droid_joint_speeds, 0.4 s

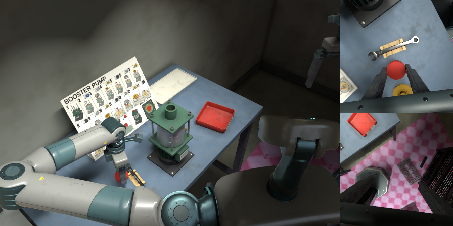R joints 147 55 -114 108 -53 104 -130, 455 -344 419, 1 0 -100, 0 -100 0, 128. L joints 115 76 -125 131 -92 79 -21, 419 405 68, 0 -1 -100, -96 -27 0, 52. Torso joints 618. Base. Camera -313 318 1088, 71 -10 -69, -14 -99 0

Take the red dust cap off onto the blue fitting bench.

[0.00, 0.00, 0.00, 0.00, 0.00, 0.00, 0.00, 0.00, -0.35, 0.00, 0.17, -0.05, -0.14, -0.09, 0.11, 0.67, 0.001, 0.000, 0.000, 0.000]
